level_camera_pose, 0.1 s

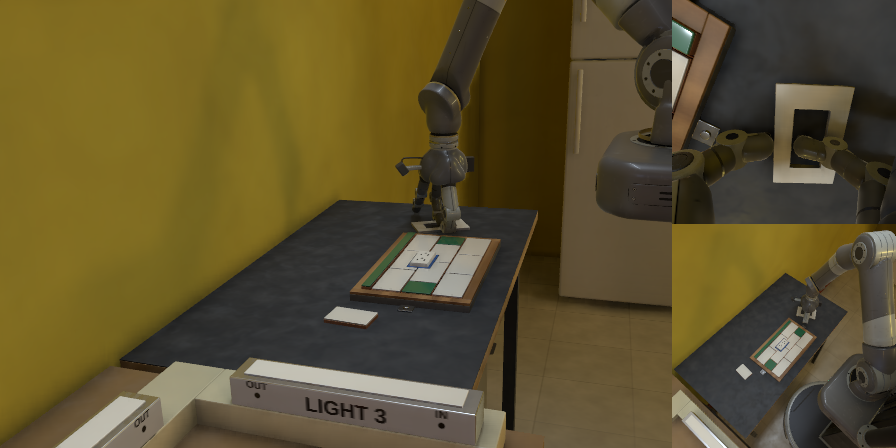R 210 455 1451, 0 100 2, -12 -2 99, 18, tips 0 -22 158, 30 123 158, 0 19 160, -30 123 158. Base. Camera 462, -1 29 96, 100 5 0
R553614613500600502488498599018t500500500i500500500m500500500r500500500 B500500500

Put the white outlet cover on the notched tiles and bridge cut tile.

R553614613499600502488498599009t500505500i500501499m500495500r500503498
